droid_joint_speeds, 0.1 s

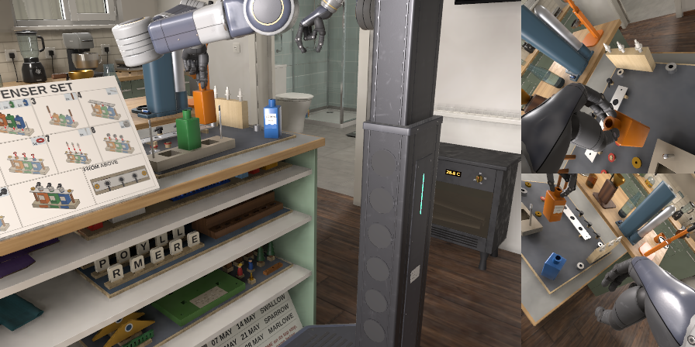R joints 84 75 -54 119 89 -92 7, 384 -299 1172, 0 0 -100, 92 39 0, 34, tips 15 22 124, 24 72 126, 6 71 125, -10 40 66, -21 39 59. L joints 33 80 -78 94 66 -68 24, 539 50 1084, 0 0 -100, -81 58 0, 15, tips 16 -31 125, 24 -61 125, 6 -62 126, -10 -43 56, -22 -42 51. Torso joints 662. Base. Camera -580 916 1247, 67 -67 -32, -71 -70 -3

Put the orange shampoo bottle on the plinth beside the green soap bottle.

[0.00, 0.00, 0.00, 0.00, 0.00, 0.00, 0.00, 0.64, 0.000, 0.000, 0.000, 0.000, 0.000, 0.000, 0.000, 0.000, 0.000, 0.000, 0.000, 0.000, 0.000, 0.000, 0.000, 0.00, 0.04, -0.03, 0.29, -0.42, -0.35, 0.95, 0.99, 0.000, 0.000, 0.000, 0.000, 0.000, 0.000, 0.000, 0.000, 0.000, 0.000, 0.000, 0.000, 0.000, 0.000, 0.000, 0.000, 0.000, 0.000, 0.00]
